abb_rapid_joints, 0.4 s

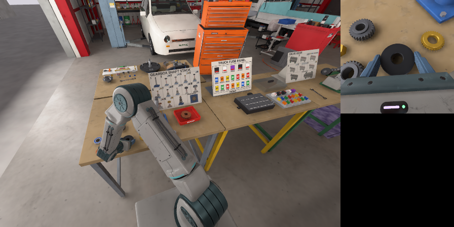R joints -21 52 26 114 -103 63 -28, 546 227 19, 68 -34 -65, -45 -89 0, 76. Torso joints 547. Camera 1 123 723, 68 -23 -69, -33 -95 0
MoveAbsJ [-21.0,51.6,26.0,114.0,-102.8,63.0,-27.6], vmax, fine, tool0;
g_MoveTo 75.6;
Set_torso [547.1];

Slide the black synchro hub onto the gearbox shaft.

MoveAbsJ [-17.7,44.1,28.3,116.3,-98.3,62.2,-33.2], vmax, fine, tool0;
g_MoveTo 65.3;
